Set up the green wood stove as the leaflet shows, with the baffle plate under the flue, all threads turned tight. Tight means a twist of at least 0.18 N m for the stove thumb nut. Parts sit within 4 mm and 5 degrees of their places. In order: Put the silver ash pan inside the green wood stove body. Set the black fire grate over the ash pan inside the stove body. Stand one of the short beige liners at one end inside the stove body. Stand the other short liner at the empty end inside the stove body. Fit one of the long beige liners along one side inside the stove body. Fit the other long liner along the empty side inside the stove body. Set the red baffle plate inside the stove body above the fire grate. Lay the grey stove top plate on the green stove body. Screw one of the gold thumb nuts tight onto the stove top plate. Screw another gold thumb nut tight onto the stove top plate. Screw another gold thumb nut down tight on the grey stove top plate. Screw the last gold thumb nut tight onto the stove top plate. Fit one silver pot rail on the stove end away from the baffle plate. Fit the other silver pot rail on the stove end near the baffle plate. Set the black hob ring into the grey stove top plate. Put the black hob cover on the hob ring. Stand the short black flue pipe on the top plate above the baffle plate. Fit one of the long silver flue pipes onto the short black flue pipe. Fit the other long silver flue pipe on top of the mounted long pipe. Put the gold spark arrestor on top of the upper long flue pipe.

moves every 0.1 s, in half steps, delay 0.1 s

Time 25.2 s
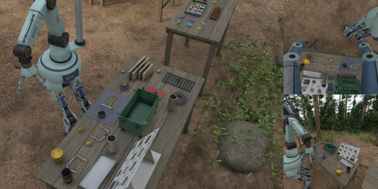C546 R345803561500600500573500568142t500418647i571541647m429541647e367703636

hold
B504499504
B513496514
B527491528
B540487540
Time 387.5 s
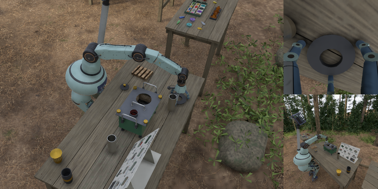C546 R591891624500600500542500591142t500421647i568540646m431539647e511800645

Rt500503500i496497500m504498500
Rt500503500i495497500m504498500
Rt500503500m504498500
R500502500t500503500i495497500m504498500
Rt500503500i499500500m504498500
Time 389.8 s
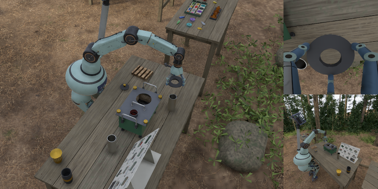C546 R575844629500600500593500537119t500432647i558533647m441534647e491759650

R434408507500546502500
R446424505500528502500
R461444503502514502500
R475462502
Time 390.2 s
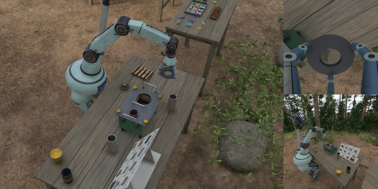C546 R563828631500600500599500511119t500432647i558533647m441534647e481749651

R486478500500502500500
hold
Ri454476492m546472493
hold
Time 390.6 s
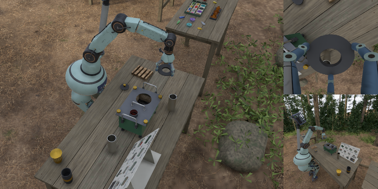C546 R560824631500600500600500508119t500432647i558533647m441534647e477746652

R500496502
B500499500
B500495500
B500490500
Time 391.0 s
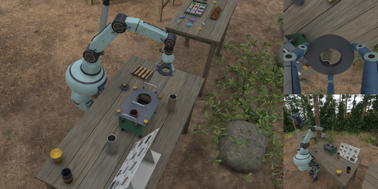C546 R560824631500600500600500508119t500432647i558533647m440534647e477746652

B500485500
B500480500
B500475500
B500471500
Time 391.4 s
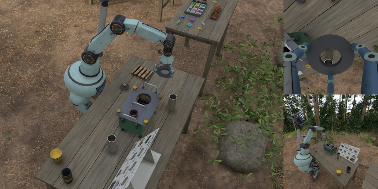C546 R557824626500600500600500508119t500432647i558533647m440534647e474746646

B501468500
B501467500
B500465500
B500464500
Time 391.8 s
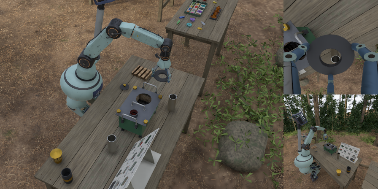C546 R552824613500600500600500508119t500432647i558533647m440534647e469746634

B500463501
B501464501
R500496500 B501465500
B500467500
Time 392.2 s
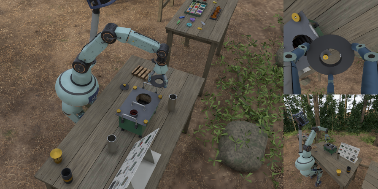C546 R544824597500600500600500508119t500432647i558533647m440534647e461746616

B500470500
B500474500
B500478500
B500482500
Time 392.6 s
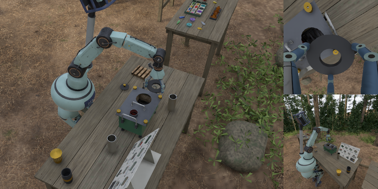C546 R539824587500600500600500508119t500432647i558533647m440534647e457746608

B500487500
B500492500
hold
hold
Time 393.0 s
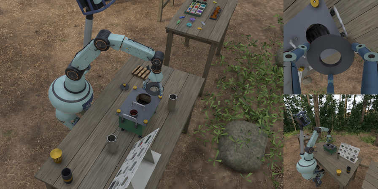C546 R537824581500600500600500508119t500432647i558533647m440534647e454746602

R498496502
R480502501
R460510499
R439520502
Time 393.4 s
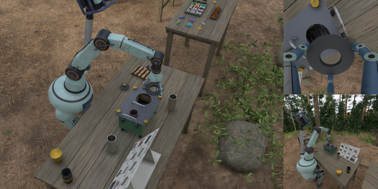C546 R534825582500600500600500508119t500432647i558533647m440534647e451744603

R426530503
R441536502
R462540499
R484532499
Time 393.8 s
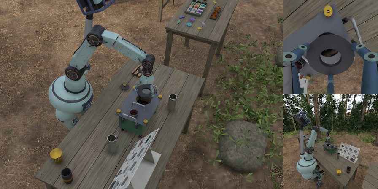C546 R522831582500600500600500508119t500432647i557533647m440534647e443739604

R494518501
R498506502
hold
hold
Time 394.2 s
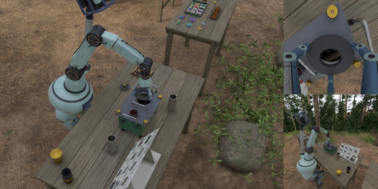C546 R520837582500600500600500508119t500432647i557533647m440534647e443739604

hold
hold
hold
R500494500
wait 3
R500508500
R502522500
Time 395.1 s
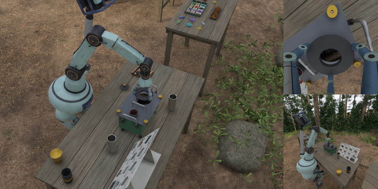C546 R520837582500600500600500508119t500432647i557533647m440534647e444739604

R502530498
R500532500502500502500
R500528500t499536498i455475493m547472493
R500520500500500500500
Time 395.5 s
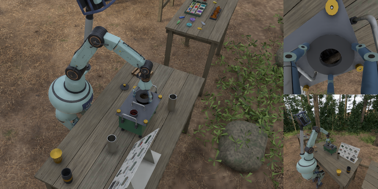C546 R520844582499600501600501508119t500432647i557533647m440534647e447742602

R498512500
R498504500
hold
hold
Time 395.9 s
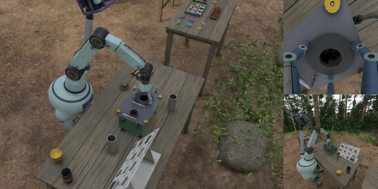C546 R520847582499600500600501508119t500432647i558533647m440534647e448742602

R500500500t499518501i476487500m524485501
Rt500501500i500500501m500500501
Rt500498500i502501500m498501500
Rt500496500i503502500m497502500
Rt500489500i508505500m492505500
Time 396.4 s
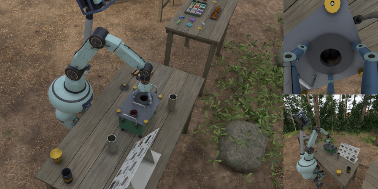C546 R520847582499600500600501508123t500431647i559534647m438535647e448742602

Ri509505500m491505500
Rt500494500m496503500
hold
hold
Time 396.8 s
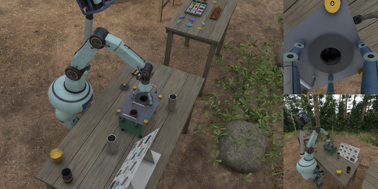C546 R520847582499600501600501508142t500420647i569539647m431540647e448742602

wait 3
R500498500
R500496500
Rt500501500
hold
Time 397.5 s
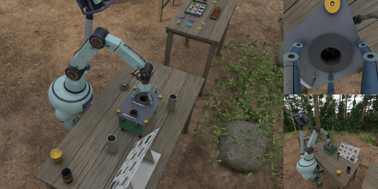C546 R520847582499600501600501508142t500420647i569539647m432540647e448742602

hold
R500486500t500511500i490495500m510494500
R498470500
R488450500500494500500t500510499i491495499m509494499
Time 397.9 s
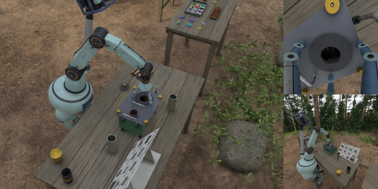C546 R520845581499600501600501508131t500427647i564537647m437537647e447742602

R469440501500488500500t500506499i491495499m509495499
R432452504500482500500t500505500i491494500m510494500
R397474510500478500500t500505500i490494500m511494500
R381490518500476500500t500506500i489494500m511494500
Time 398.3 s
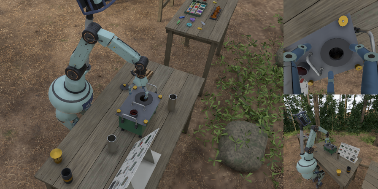C546 R510834582499600500598500518107t500436647i553530647m448530647e437736605

R380500522500474500500t500507500i490494500m510494500
R383506530500472502500t500508500i490494500m510494500
R385508541500470502500t500509500i490494500m510494500
R394512559500466502500t500509500i490494500m510494500
